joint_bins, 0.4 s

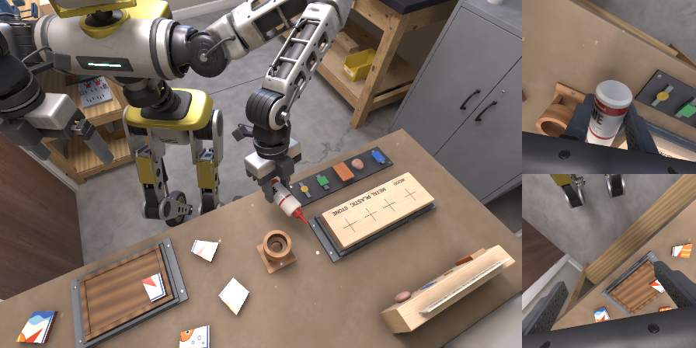R joints 119 10 -86 94 -61 96 -93, 340 31 243, 0 0 -100, 0 100 0, 110. L joints 22 122 -32 138 91 -58 82, 294 395 88, 22 13 -97, -70 71 -6, 37. Torso joints 391. Base. Camera 591 395 613, -54 -7 -84, -10 99 -1

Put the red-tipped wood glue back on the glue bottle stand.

128 128 128 128 128 128 128 255 168 141 98 103 190 135 98 62 128 128 128 128
